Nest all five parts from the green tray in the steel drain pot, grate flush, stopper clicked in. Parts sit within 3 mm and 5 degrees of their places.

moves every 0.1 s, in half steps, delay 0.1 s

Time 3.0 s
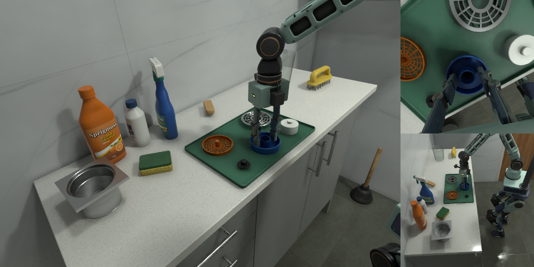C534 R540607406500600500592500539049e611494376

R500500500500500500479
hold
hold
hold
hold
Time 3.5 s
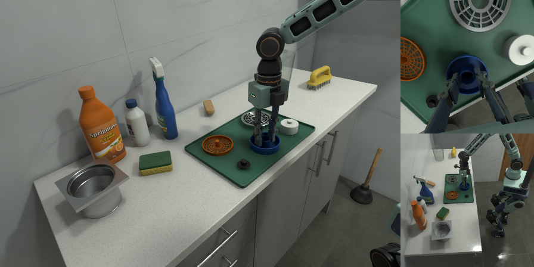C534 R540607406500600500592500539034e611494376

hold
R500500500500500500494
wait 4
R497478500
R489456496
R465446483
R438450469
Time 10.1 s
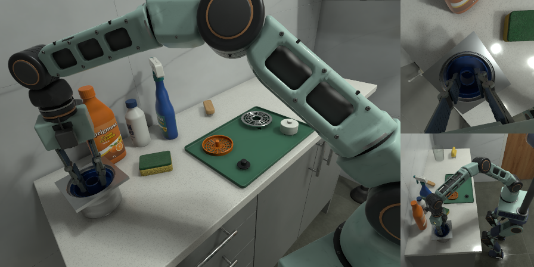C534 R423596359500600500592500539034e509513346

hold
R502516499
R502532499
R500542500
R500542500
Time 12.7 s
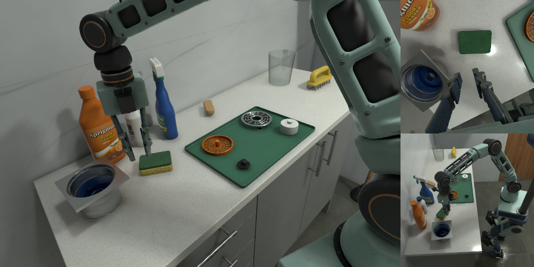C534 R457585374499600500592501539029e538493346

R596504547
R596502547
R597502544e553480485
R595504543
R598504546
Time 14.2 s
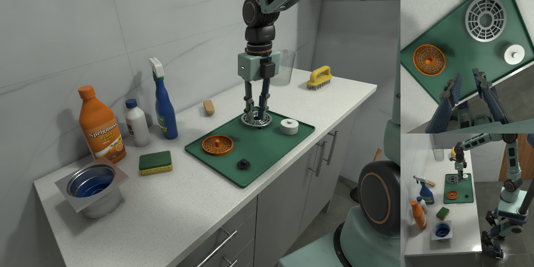C534 R539588412500600500592500539029e568484336

R592502545
R594502544e530510524
R590504542
R571514532
R539522519
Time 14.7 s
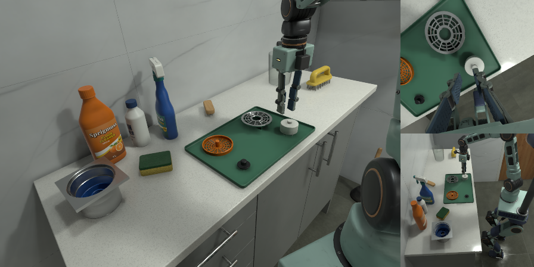C534 R562589423500600500592500539029e574486342

R515516508
R504504502
R500500500
hold
R500504500
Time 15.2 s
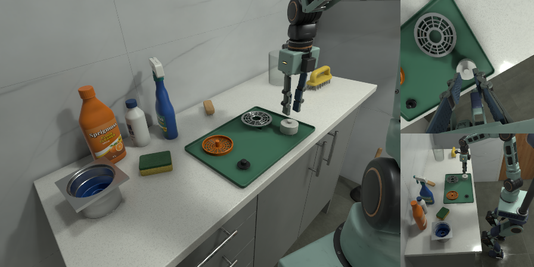C534 R565592424500600500592500539029e576487344

R497520497500502500500
R496538495
R497542497
R499532498
R499518498
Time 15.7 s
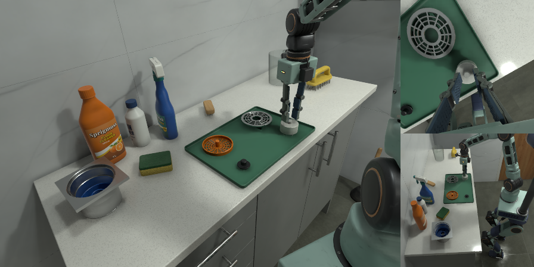C534 R565599424500600500592500538029e577488346

hold
R500502500
R501500502500500500471
hold
R500500500
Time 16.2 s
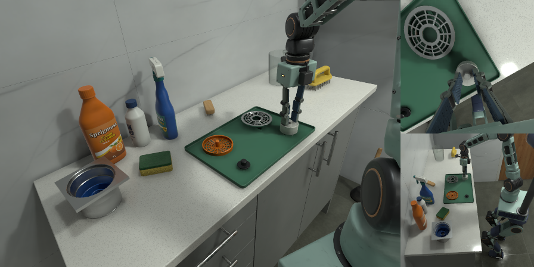C534 R565601424500600500592500538022e577489347

hold
hold
hold
hold
hold
R495476497
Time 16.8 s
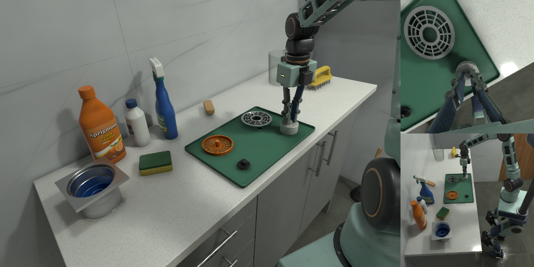C534 R565601424500600500592500538014e577489347

R484454493
R454454479
R424470465
R410480458
R406484456
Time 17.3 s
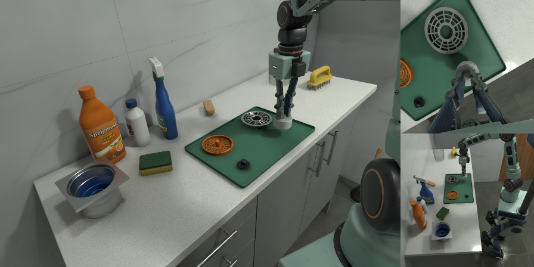C534 R555593419500600500592500538014e573486341

R405488454
R403486456
R403486456
R406488456
R407488457
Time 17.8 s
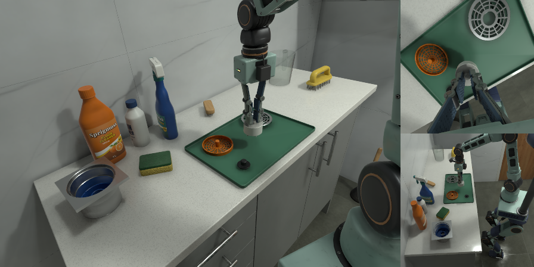C534 R528588407501600500592499538014e566484335

R407486457
R406486456
R403486456
R403488456e478508521
R406488456
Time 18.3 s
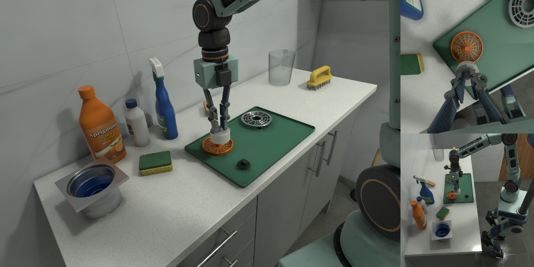C534 R502585395500600500592500538014e559484336

R409486459
R407486457
R405488457
R403488456
R403486456
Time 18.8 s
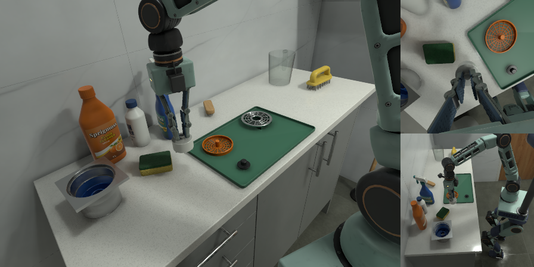C534 R473581382500600500592500538014e547489343

R406486456
R405488457
R406488459
R407488457
R407488457
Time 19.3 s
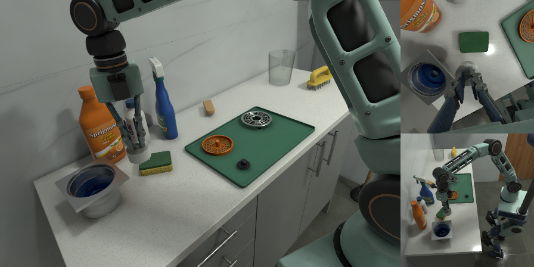C534 R449577371500600500592500538014e532496346

R407488457
R410490458
R433502470e440548493
R459514482
R482512494
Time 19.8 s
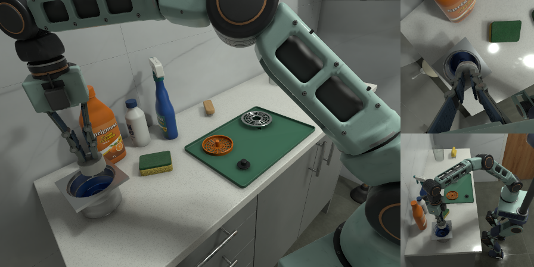C534 R425575360501600500592499538014e511510344

hold
hold
hold
R502520499
R500544497
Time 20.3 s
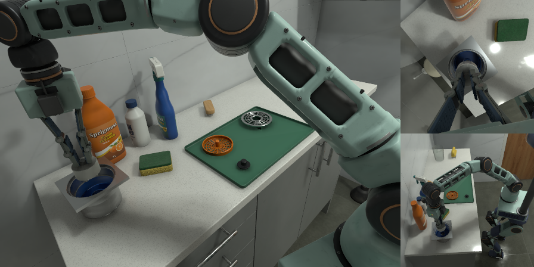C534 R423577359500600500592500538014e509512344

R500562500
R500570500
R500570500
R500564500
R500544500
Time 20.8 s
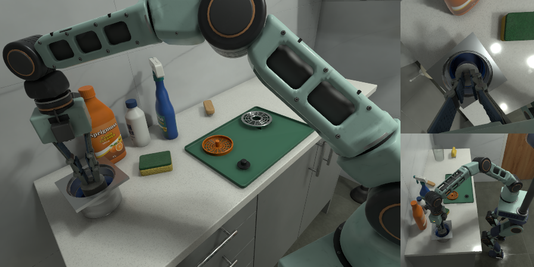C534 R423593359500600500592500538014e509513346

R500524500
R500510500
R500506500500500500510
R500502500500500500507
hold
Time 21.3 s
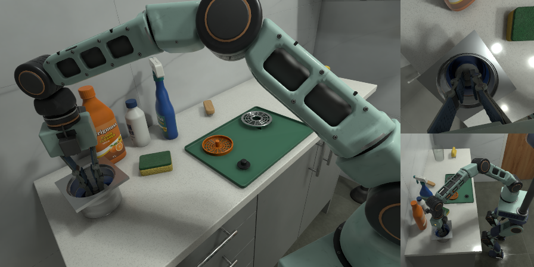C534 R423600359500600500592500538015e509515347

hold
hold
hold
R500476500
R501450502
R509426505
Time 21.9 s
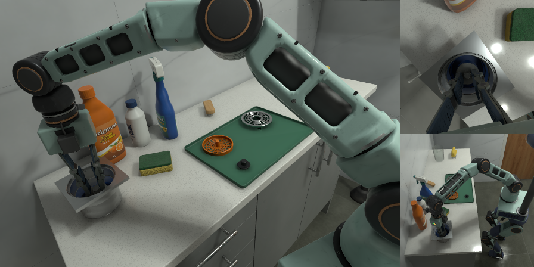C534 R423595359500600500592500538021e509513347

R521420513500500500506
R550444532e546464511
R574478545e565458522
R583502553
R583510553
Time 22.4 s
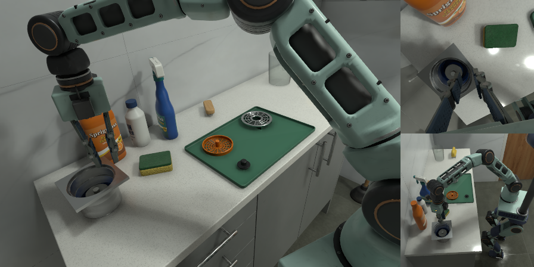C534 R435583366499600500592501538027e519505348

R587512555
R587510555
R587510555
R583512553
R584512555
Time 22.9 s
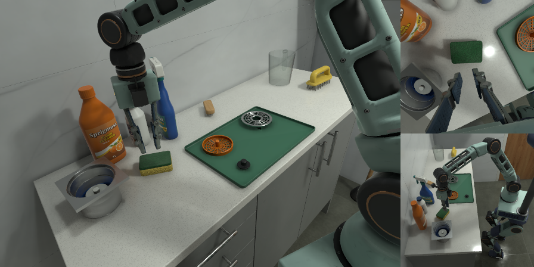C534 R459586381499600500592501538027e538496350

R586512553
R583512553e545488504
R583512553
R584510555
R586510553
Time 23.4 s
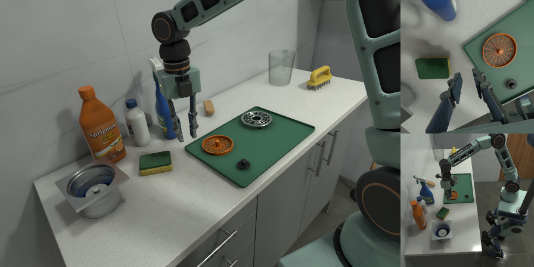C534 R483590396499600500592501538027e551491349

R583512553
R578514550
R559520537
R534524522
R513518510
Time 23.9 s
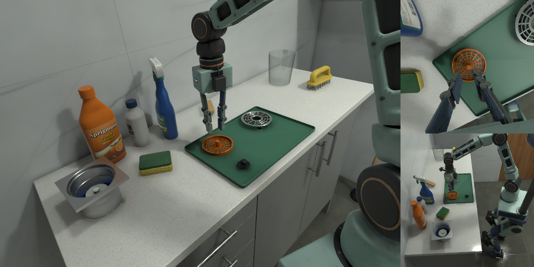C534 R503594408499600500592501538027e559490350

hold
hold
hold
R497518500
R496536501
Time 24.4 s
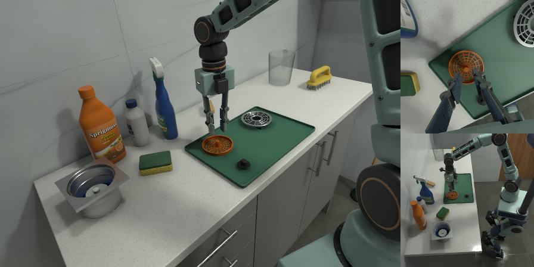C534 R504596409500600500592500538027e559490351

R496546501
R497544500
R500538500
R500528500
R500514500
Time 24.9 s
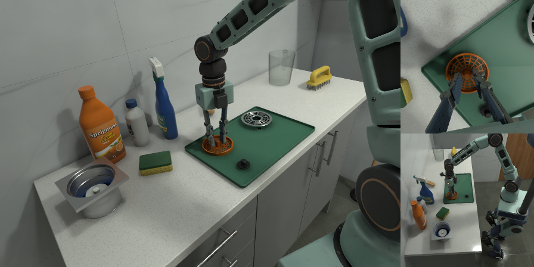C534 R503608409500600500592500538027e557494356

R500506500
hold
hold
R500500500500500500473
hold
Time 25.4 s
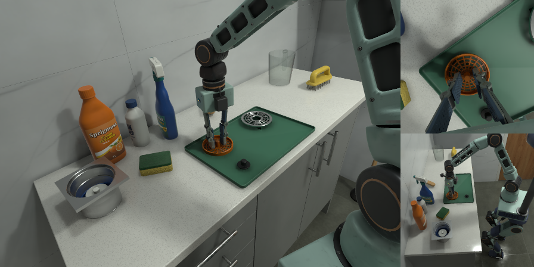C534 R503609409500600500592500538027e557494356

hold
hold
hold
hold
hold
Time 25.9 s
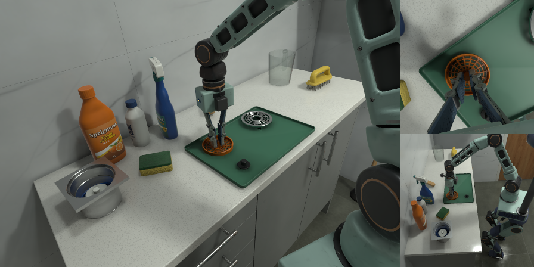C534 R503609409500600500592500538012e557494356

hold
R497474497e508496494
R491448495
R466438478
R440444462
R424460449
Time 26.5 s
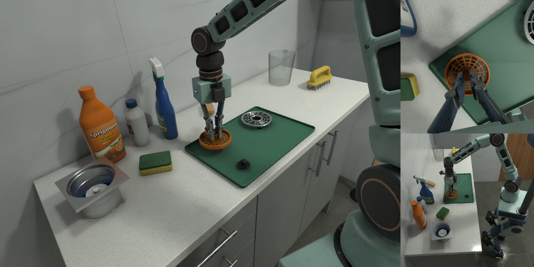C534 R498598406500600500592500538012e556491352

R416472445
R410478442
R410480442
R411480444
R410480442
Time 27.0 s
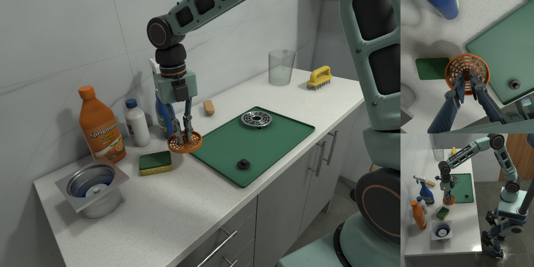C534 R474590391500600500592500538012e545493350

R410480442500498500500e453520506
R413480445
R411478444
R410478442
R410480442
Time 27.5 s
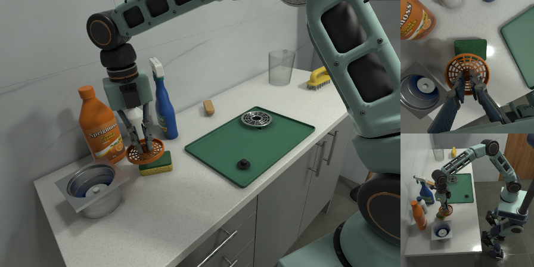C534 R451585376501600500592499539012e533498350

R413482445
R413482445
R417490447
R442512462
R472532482
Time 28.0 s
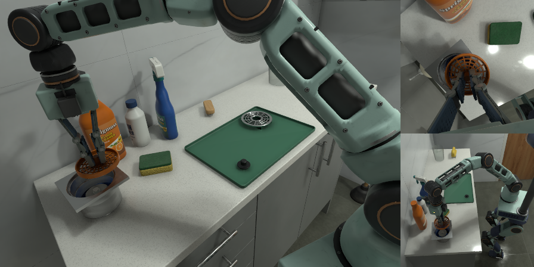C534 R425581360501600500592499539012e510511345

R489524496
hold
hold
hold
R502512499
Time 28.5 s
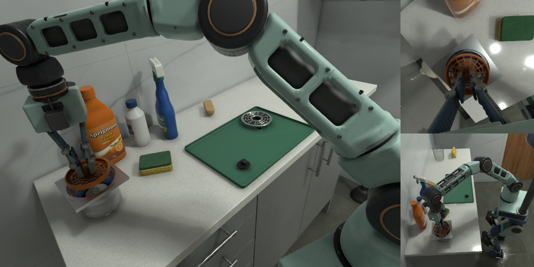C534 R423585358500600500592500539012e509512345

R502524499
R500524500
R500518500
R500514500
R501514502
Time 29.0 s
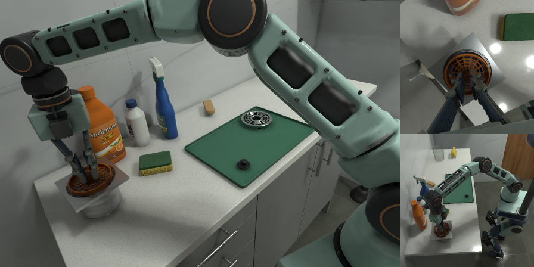C534 R423590358500600500592500539012e509512345

hold
R500502500
hold
hold
R500514500
R500528500e496508511
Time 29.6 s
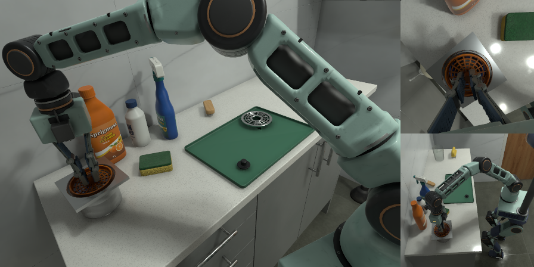C534 R423591358500600500592500539012e509513346

R498528501
R498516501
R500508500
R502504499500500500513
hold
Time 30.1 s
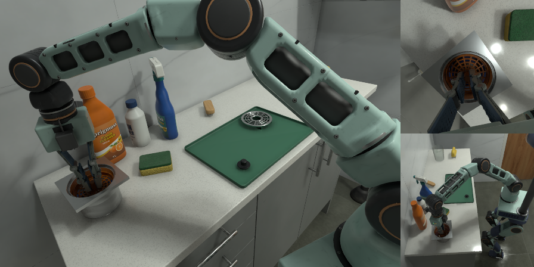C534 R423597358500600500592500539012e509514347

R500500500
hold
hold
hold
R500476500
R504452502500500500540
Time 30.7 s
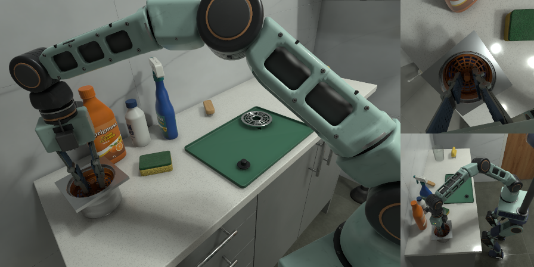C534 R423595358500600500592500539025e509514347

R523444515500500500540
R545450533500500500540
R565466550500500500540
R579480557500500500540
R584488560499500498540
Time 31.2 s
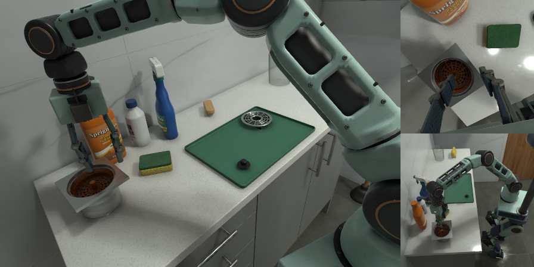C534 R434584367500600500592500539066e518506348

R583490559499500498540e565470516
R581490560499500498538
R584490563
R581494560
R584498560
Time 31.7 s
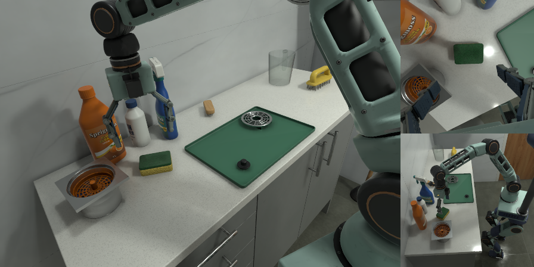C534 R459581385500600499592500539125e539496351

R585500562
R581502560
R581506560
R584508560
R583512559e540494508
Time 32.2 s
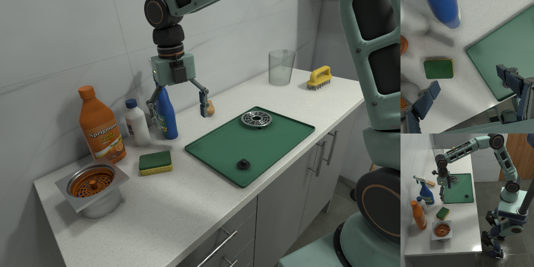C534 R483582401500600499592500539125e551492351

R582514562
R582518562500502500500
R581520560
R583522559
R580524558
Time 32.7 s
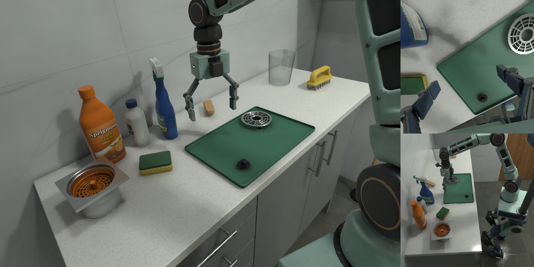C534 R503587416500600499592501539125e559492353

R580528558
R581530560
R580530558503500500500
R580530558e534520529
R579528557
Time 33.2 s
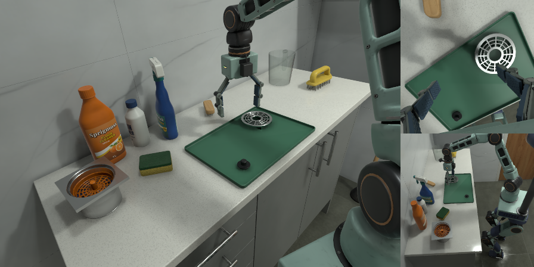C534 R526595432500600500592500539125e566495360

R572530555
R550532539
R531532521
R512518508
hold
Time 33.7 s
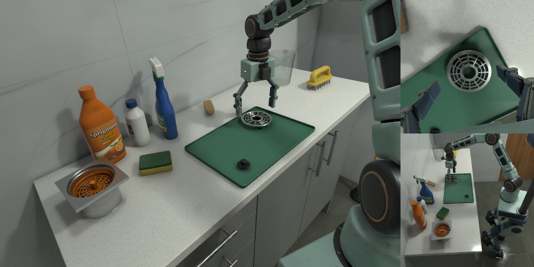C534 R540603443500600500592500539125e573501368

hold
R498500501500500500500
hold
R500500500
R502502499
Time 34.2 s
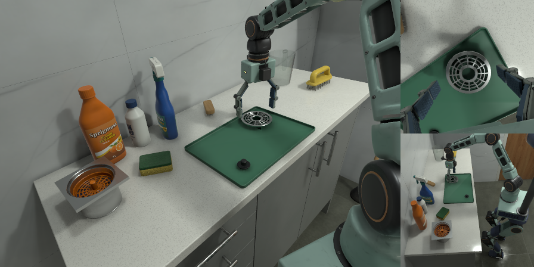C534 R540603443500600500592500539125e573501368

R503514500
R506526501
R503528500
R502524499
R499516498
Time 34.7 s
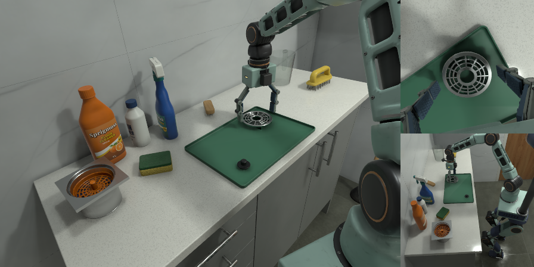C534 R541608443500600500592500539125e573503369

hold
R500500500
R500500500500500500479
hold
hold
hold
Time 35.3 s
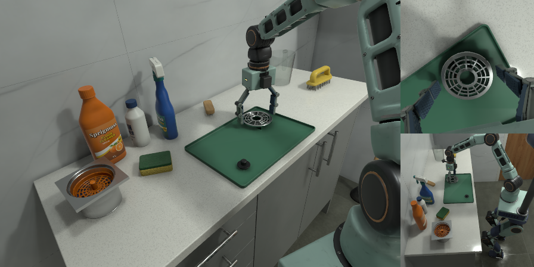C534 R541610443500600500592500539119e573503370

hold
hold
R500500500500500500492
hold
hold
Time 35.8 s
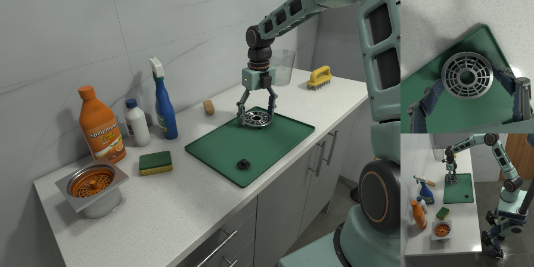C534 R541610443500600500592500539110e573503369

hold
hold
R496476495
R487454487
R464454463
R439468439
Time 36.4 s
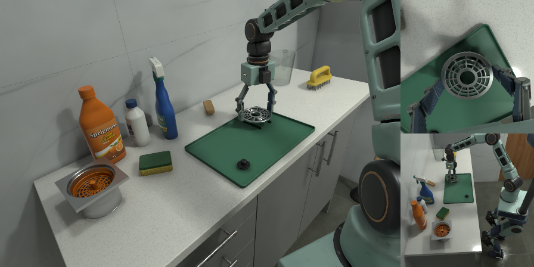C534 R537603439499600500592500538110e572499365

R427478425
R427484425
R426488424e479478465
R426488424e482482468
R425486425
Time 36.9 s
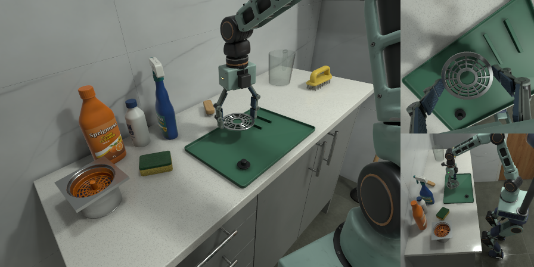C534 R519598420500600500592500539110e566493356

R424486428
R421486430
R421488433
R418488433500500500500
R417486434
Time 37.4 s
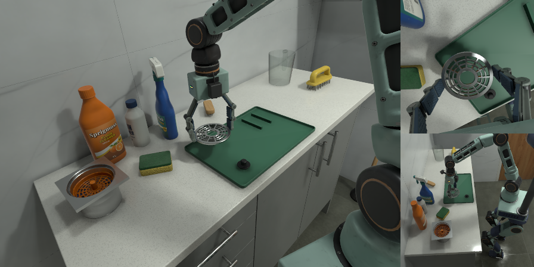C534 R497595401500600500592500538110e558489348

R415486438
R413488439
R413488442
R411486444e459516513
R407486445
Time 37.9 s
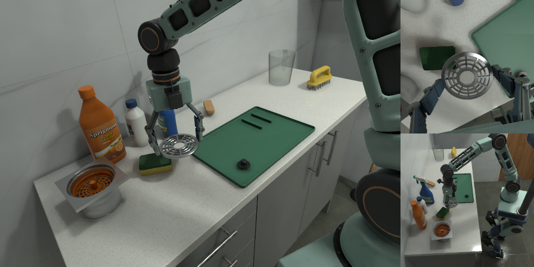C534 R473591384500600500592500538110e548491347

R407488447
R405488449
R405488451
R406488453
R404486453
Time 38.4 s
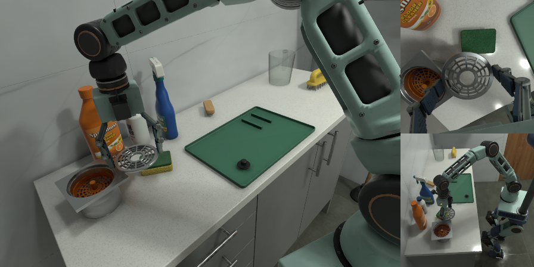C534 R444588368500600500592500538110e527500349

R406488453
R413490458
R433502467
R459514479
R481512493
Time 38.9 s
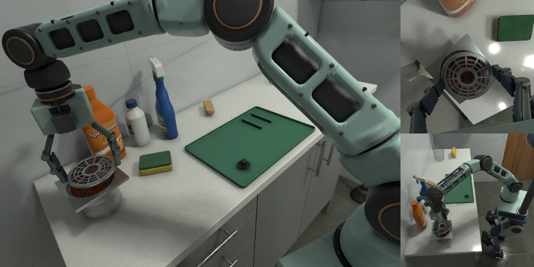C534 R424587359501600500592499538110e512510346

hold
hold
hold
R501510502497500500500
R501520502
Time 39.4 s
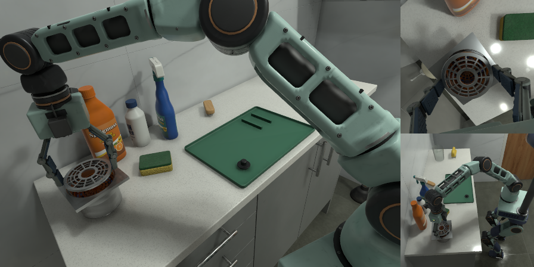C534 R423589358500600500592500538110e510512346

R500520503
R500512500
R500506500
hold
hold
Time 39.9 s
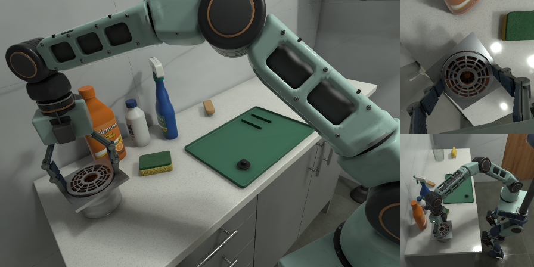C534 R423592359500600499592501538110e509513347

hold
R502500499500500500510
hold
hold
hold
hold
